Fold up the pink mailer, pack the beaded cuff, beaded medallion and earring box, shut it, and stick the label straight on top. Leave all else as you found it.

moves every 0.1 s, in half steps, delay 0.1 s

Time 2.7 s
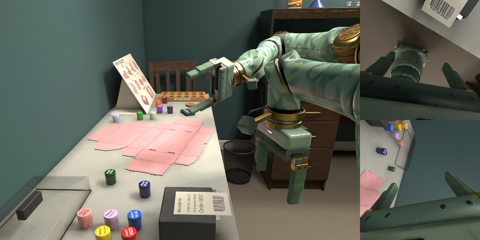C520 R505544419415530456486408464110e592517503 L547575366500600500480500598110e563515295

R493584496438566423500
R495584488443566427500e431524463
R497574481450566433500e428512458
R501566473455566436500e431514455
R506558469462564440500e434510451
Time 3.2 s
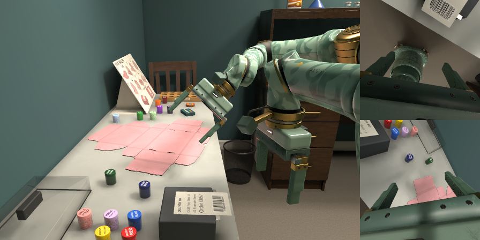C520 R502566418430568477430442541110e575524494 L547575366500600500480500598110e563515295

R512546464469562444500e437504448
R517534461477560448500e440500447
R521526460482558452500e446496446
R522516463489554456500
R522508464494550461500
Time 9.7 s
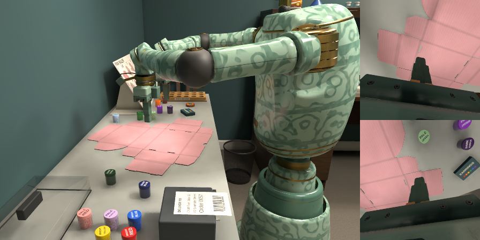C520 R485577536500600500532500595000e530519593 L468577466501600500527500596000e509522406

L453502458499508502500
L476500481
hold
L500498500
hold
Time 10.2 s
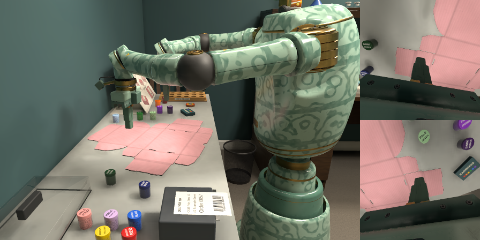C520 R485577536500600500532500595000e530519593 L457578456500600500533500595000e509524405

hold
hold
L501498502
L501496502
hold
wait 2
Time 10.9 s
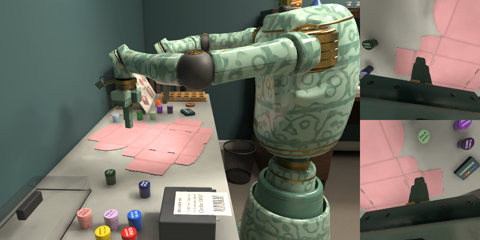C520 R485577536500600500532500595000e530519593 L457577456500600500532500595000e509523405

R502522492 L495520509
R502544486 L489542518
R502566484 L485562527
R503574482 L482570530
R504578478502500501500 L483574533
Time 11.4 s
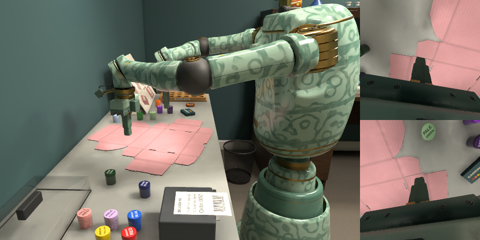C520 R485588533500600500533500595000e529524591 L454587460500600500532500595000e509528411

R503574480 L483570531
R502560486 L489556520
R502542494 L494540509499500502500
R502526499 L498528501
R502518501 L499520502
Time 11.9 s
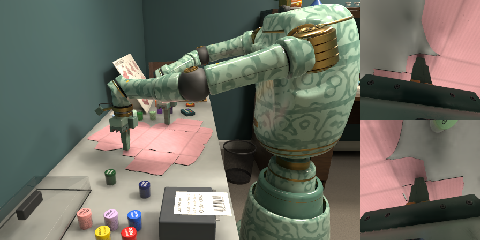C520 R485604529501600500532500595000e528534586 L451603465501600500532500595000e510536425

L500510500
R502510501
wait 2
R502508499
R501506498 L502506501
R497506497500498500500 L505506495
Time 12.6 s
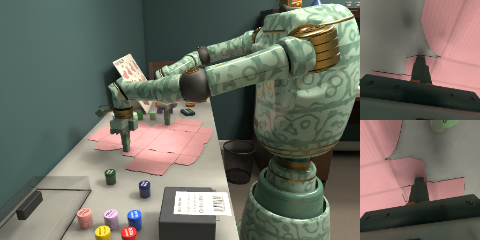C520 R485604529500600500532500595000e528535586 L451604465500600500532500595000e510537426

R491506495500496500500 L509506488500496500500
R479506494498490499500 L516506479501490498500
R469506492498486499500 L520506472501486498500
R465506491500484500500 L525506467499484498500
R466506489500484500500 L525506467498484499500
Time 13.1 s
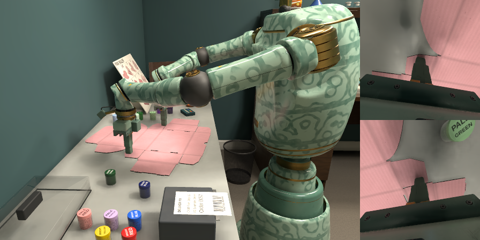C520 R481604528500600500525500597000e527535584 L454604461500600500525500597000e510537418

R466506489500484500500 L527506468498484499500
R466506487500484500500 L529506470501484498500
R469506485500484500500 L531506471501484498500
R471506484500486500500 L528506472499486498500
R476506487500490500500 L524506480499488498500
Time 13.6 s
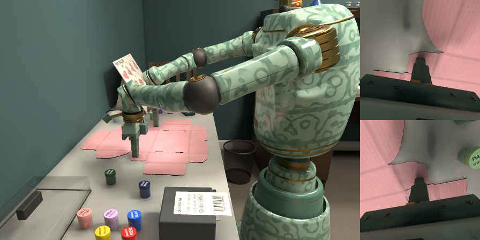C520 R472604525500600500510500599000e523536576 L461604454499600500511500599000e513538405

R484506491499492502500 L516506488501492498500
R491506495 L510506492
hold
L502506499498500499500
hold
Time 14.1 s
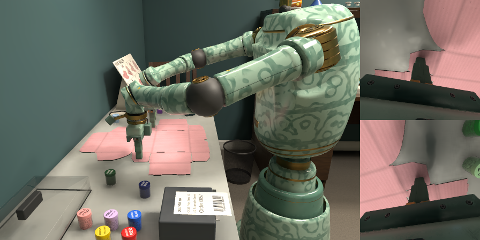C520 R469604523500600500505500600000e521536572 L464604452500600501506499600000e514538400

hold
R498492508498494499500 L501508498501494498500
R494482521498490499500 L501508498501488498500
R491488541500492500500
R490502551 L501508498498496499500
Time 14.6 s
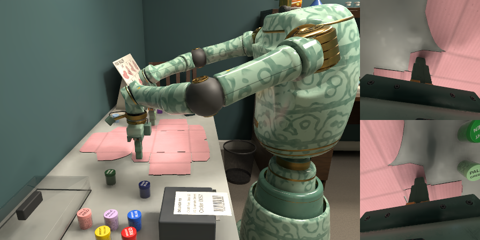C520 R468602526500600500501500600000e522536574 L464604452500600501501499600000e514538400

R492514537
R497518512
R500512492
R498502483
R499498481
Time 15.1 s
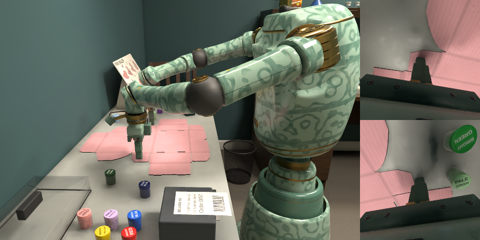C520 R467605532500600500500500600000e523537576 L464604452500600500500500600000e514538401

R499490487498500499500
R499482487492500500500
R499474487485500500500 L502508501
R501468482477500500500
R500466477469500500500
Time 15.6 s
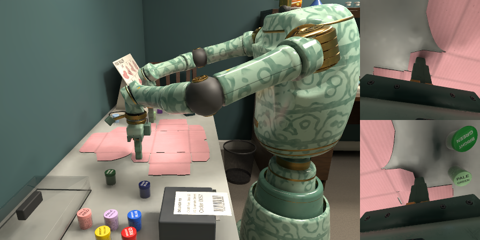C520 R467601530500600495500505600000e523536577 L464604451500600499500501600000e514538400

R500466471465500501500
R499466465465500501500
R499470456467500501500
R498480452471500500500
R500494446482500499500
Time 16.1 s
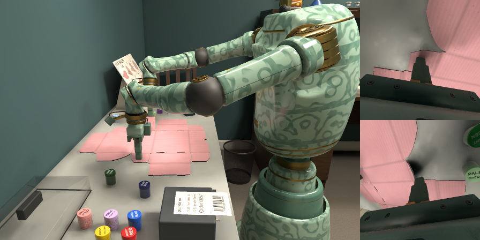C520 R467592523499594467500533594000e527536583 L464604451500600499500501600000e514538400

R499506442
R499510442506500500500
R500518444515500500500
R501526451518500501500
R501532459518500501500 L504506501
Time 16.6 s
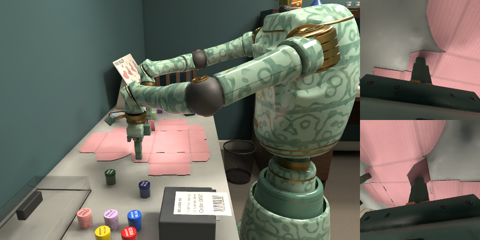C520 R467595508500595468500532595000e523538574 L464604451500600500500500600000e514538400

R500534471516500500500 L504496499
R501532482513500499500 L506486493
R502526492508500500500 L508482471
R503520497 L512490454
R501512498 L511504457
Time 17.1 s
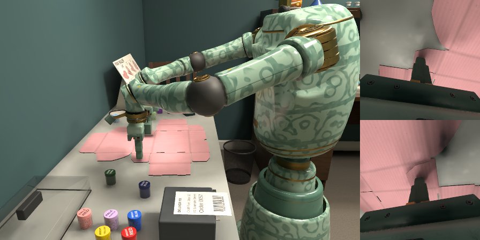C520 R467603502500598479500521598000e519539563 L465602447500600500500500600000e514537397

L507514475
L501518488
L501516498
L500508508
L499502518
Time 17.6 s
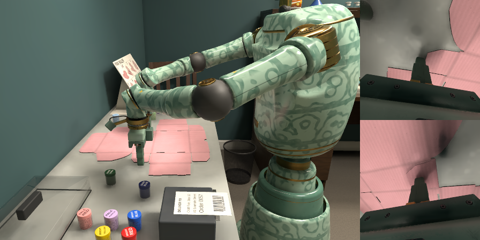C520 R467603502500598480500520598000e519539563 L466605442500600500500500600000e517538392

L499498518
L500492516
L500482516508502500500
L501474519516502500500
L502470523525500500500
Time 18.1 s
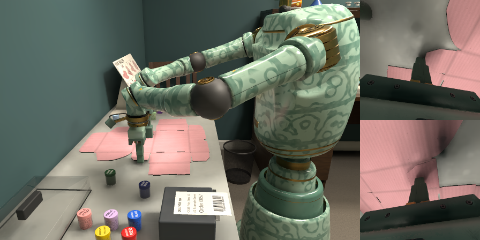C520 R467603503500598480500520598000e519539563 L466602444500600501500499600000e516537393

L501466527533500501500
L501466535537500500500
L501468542537500500500
L502474548535502499500
L501484550530502498500
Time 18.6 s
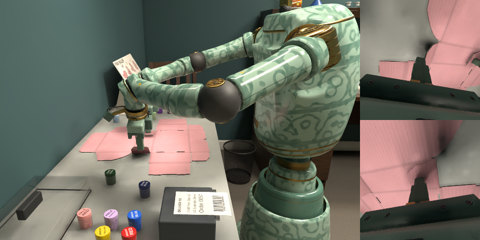C520 R467603503499598481500519598000e519539563 L466593450499596528500472596000e520537386

L501498556519500499500
L502510561506500500500
L502526561494500498500e477502546
L499520558485500500500
L499524549481500501500
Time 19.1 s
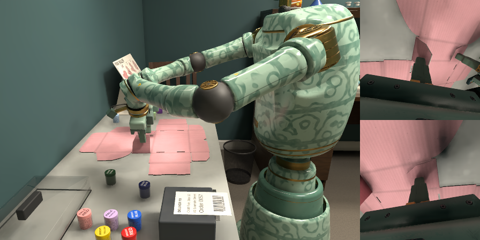C520 R467603503500598480500520598000e519539563 L466593464501593535500465593000e518539392

L501532542481500501500
L500534529484500500500
R503506497 L499530518487500501500
R502490501 L500526508
R503468505 L501522504498500501500
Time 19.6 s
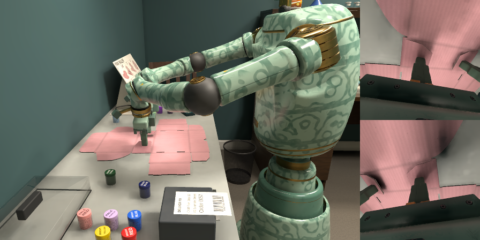C520 R467603503500598480500520598000e519539563 L466601473500598521501479598000e513539405

R504432516 L500512500
R510410523500500500500
R531418539506500500500
R557442550513500499500
R580466559515500498500
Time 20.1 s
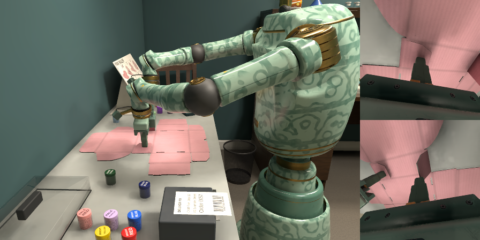C520 R472585509499598483500517598000e520531572 L466602473500598521500479598000e513540407

R591484562515500498500 L501508498
R600498558513500497500 L501492496
R604508551513498497500 L501470490
R607510547513498497500 L503432482
R604510546511500497500 L511410474498500499500
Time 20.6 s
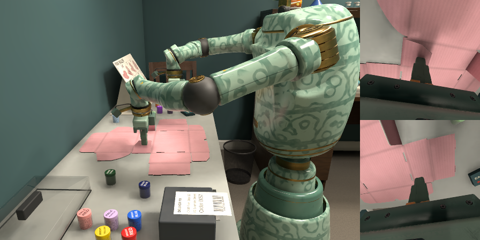C520 R497583524499600495500505600000e529525591 L466598471500598520500480598000e513538405

R583510537509500496500 L533418461494500498500
R555508525 L557442449488500499500
R528504512 L580466441484500498500
R511500505 L595484439484500498500
L602498443486500498500
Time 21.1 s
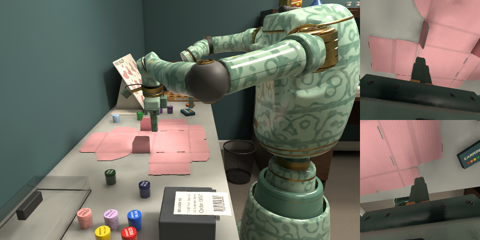C520 R512585531500600500500500600000e537523600 L480582459500599512500488599000e514527391

L605506447488500499500
L609510450488500497500
L604512451490500497500
L581510462492500498500
L556506476495500497500
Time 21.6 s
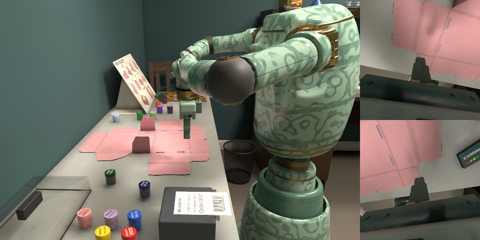C520 R512585531500600500500500600000e537523600 L506584446499600502500498600000e523524376

L530502487
hold
L502500499498500499500
hold
hold
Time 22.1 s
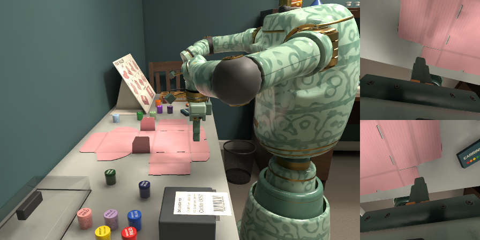C520 R512585531500600500500500600000e537523600 L511585444500600500500500600000e526523373

hold
hold
L501500498
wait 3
R506520502 L504520509
R509544505 L507542519
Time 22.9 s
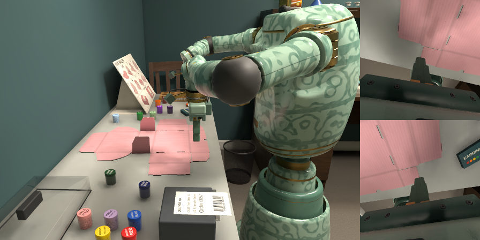C520 R512585531500600500500500600000e537523600 L511585443500600500500500600000e526523373

R511562507502500501500 L512560526
R512570507 L513568528
R511564505 L511562522
R507550504 L507548514
R504534501 L502532507
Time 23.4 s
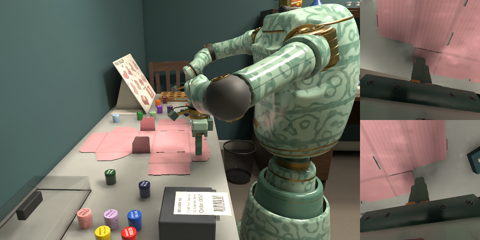C520 R515602533500600500500500600000e539532600 L514601450500600500500500600000e523533379

R502520499 L501522502
R503508490 L502510501
R500502484
R501498482
R499492487498500499500
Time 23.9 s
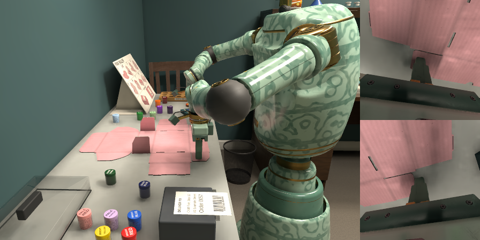C520 R515605531500600501500499600000e539535598 L514604450500600500500500600000e523536380

R499482487492500500500
R500474485485500500500 L502508501
R501468482475500500500 L502508501
R502464476467500499500
R502464469465500501500
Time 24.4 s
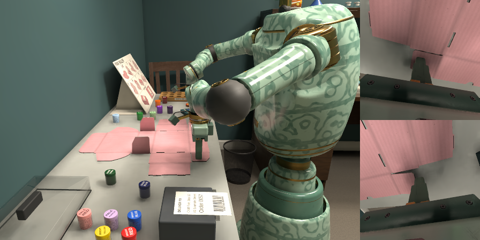C520 R515600530500599490500510599000e541533601 L514604450500600499500501600000e523536380

R502466463465500501500
R499472456465500499500
R499480450469500500500
R500494446482500499500
R500500444
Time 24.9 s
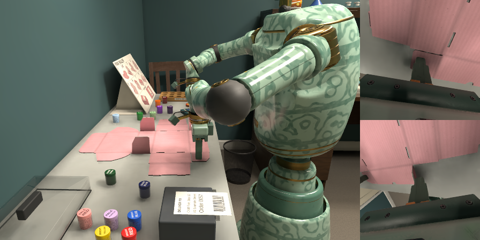C520 R515592520500593462500538593000e547534606 L514604450500600500500500600000e523536379

R500508444506500500500
R500516446515500500500
R499526450518500501500
R499534456518500501500 L502506501
R500534471516500500500 L502494494
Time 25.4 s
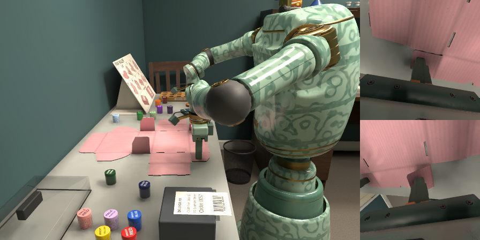C520 R515597506500596471500529596000e535538593 L514604450500600500500500600000e523536380

R500530484513500499500 L502484484
R502524492508500500500 L501488465
R503520497 L500502452
R501512498 L501514465
L501518488
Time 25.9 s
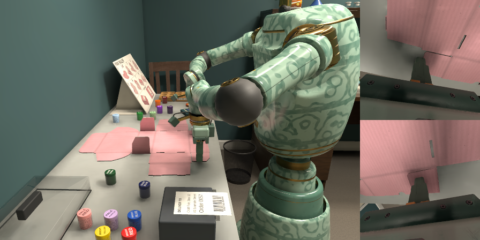C520 R515603502500598480500520598000e530540585 L514603442500600500500500600000e527534374

L500512508
L500502516
L500498516
L498492514502502499500
L498482514508502500500
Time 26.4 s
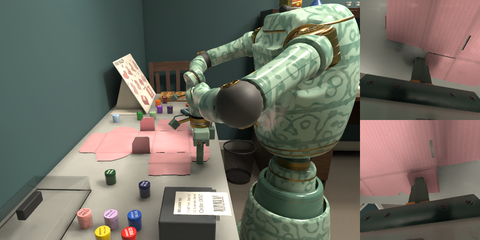C520 R515603503500598480500520598000e529540584 L514605443500600499500501600000e527535374

L500474516515500500500
L501470521525500498500
L502466525533500499500
L501464533537500500500
L502466540537500500500
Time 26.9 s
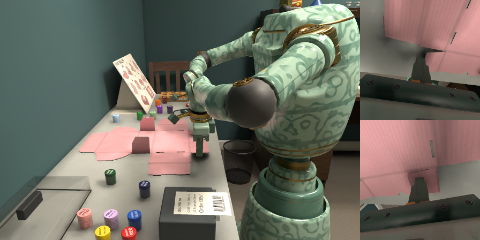C520 R515603503500598481500519598000e529540585 L514597445500599516500484599000e532533369

L500474546533500499500
L501482550529500500500
L501496556519500499500
L501504558
R503510497 L500510556496500501500
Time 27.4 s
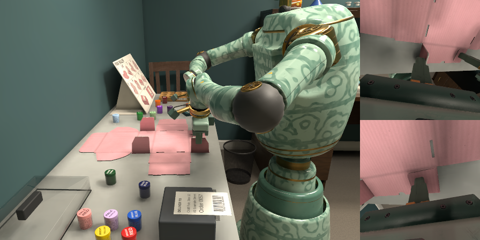C520 R515603503500598480500520598000e529540585 L514592458500592538501462592000e535535366

L498518553485500500500
L499526549482500499500
L499532541484500500500
L500532529485500502500
R503508497 L500530516487500501500
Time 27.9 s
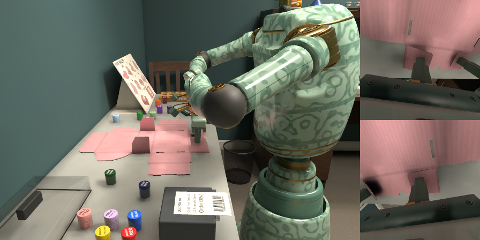C520 R515603503499598480500520598000e529540585 L514598470501597526500474597000e522539383

R502492501 L500526508492500500500
R503468505 L499522502
R499432512498498499500 L502512501
R497412518498492501500
R488424515500472506500
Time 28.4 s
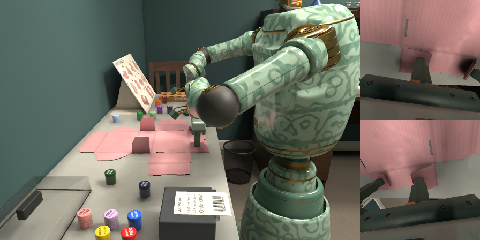C520 R515593505500598479499521598000e529536587 L514602472500598521500479598000e520541389

R476448512502450509500
R467470508501434511500
R463484507503424513500 L502508499
R464490505502420515500 L501492496
R464490503502420515500 L502468492
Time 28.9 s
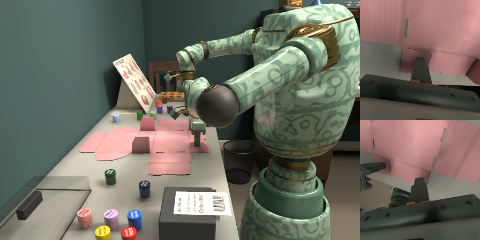C520 R507583507501598481447516583000e528528588 L514602472500598521500479598000e520541389

R462492494502420515500e489516478 L502432484500502500500e494462482
R461498483502420515500 L504410478499510502500
R459506466505420514500 L506422477497528503500
R461508452505424514500 L512444478492550506500
R470510457503442511500 L516464479489568510500
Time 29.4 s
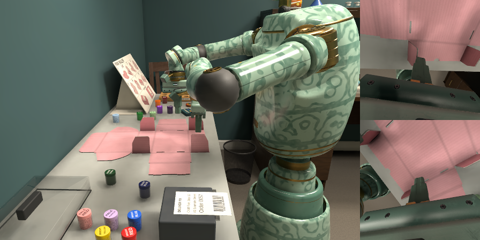C520 R497583502501599485403505525000e524532580 L515585467501598519515481597000e518530385

R481508470502460507500 L520474480489576511500
R492504485501480504500 L523484483489580511500
L524492486489580510500e495502509
L523500490490580506500e496510515
L526506495489582503500e493512517
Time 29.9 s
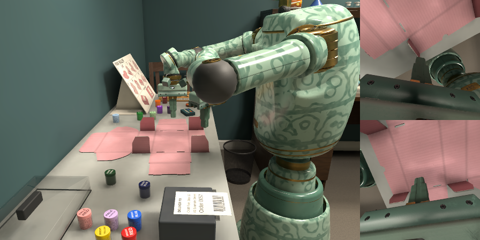C520 R493584497500599486400500500000e520534572 L521580463501600509576494564000e517526385

L526508497491580504500e492512521
L526506497491576504500e493512519
L520506495493560504500e494508515
R500498500 L513504497495540503500e495504509
L507502498498520501500e498504506
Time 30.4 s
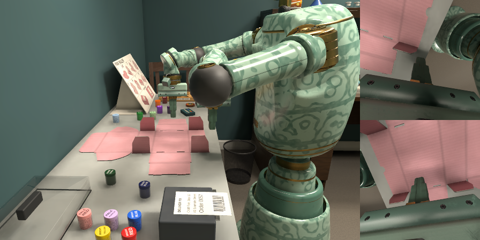C520 R493584497500599486400500500000e521534572 L526582462500600501600500505000e516529390

hold
hold
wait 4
R499500502
hold
hold
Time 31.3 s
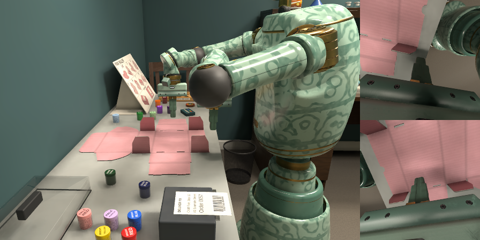C520 R493584497500599486400500500000e521534572 L527582461500600500600500500000e515529390

hold
R500522492500500500540 L501512502
R500548484500500500540 L501526502
R499572479500498500540 L501538502
R497578479500498500529 L501542502500498500500
R500568484 L501540504
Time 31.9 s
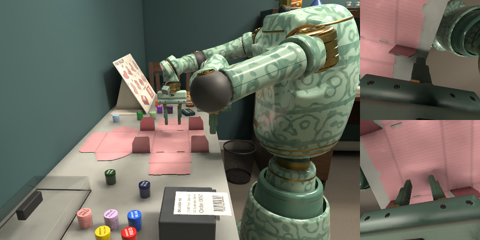C520 R492593494500599486400500500040e521540569 L527587462500600500600500500000e516533390

R500552492 L499532502
R501536498 L494518500
R502526501 L487504501
R501522502 L483490502
L479482501501500498500
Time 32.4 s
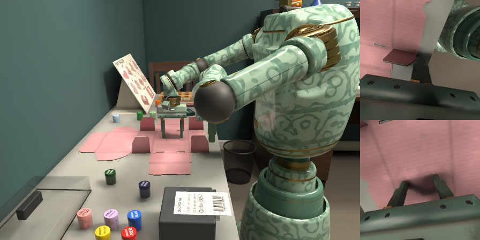C520 R492604492499599486400499499060e523547565 L526594462500600500600500500000e518538391

R502522501 L473476499
R502522501501500498500 L465476499
L457476499
L451480499
L448484501e498494499
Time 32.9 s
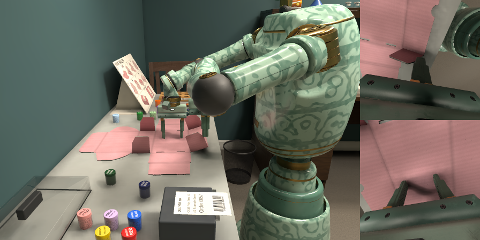C520 R492604492499599486400499500060e523547565 L519588462501600500600499500000e516534390

L448490501
L449498499
L449504499
L452510500
L457514499
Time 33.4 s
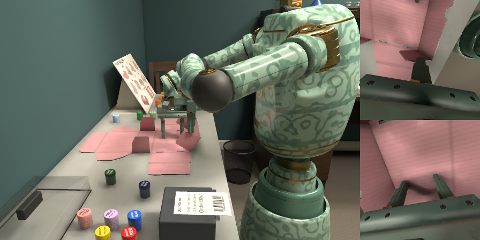C520 R492604492499599486400499500060e523547565 L507585462501600500600499500000e516532391

L463522498
L469526498
L484522500
L494512498
L496488499
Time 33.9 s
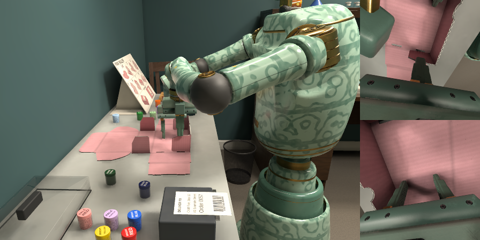C520 R492604492499599486400499500060e523547565 L498588462500600500600500500000e516534392

L484466500
L444456500
L407466500e487484525
L382482499e485498541
L369496500
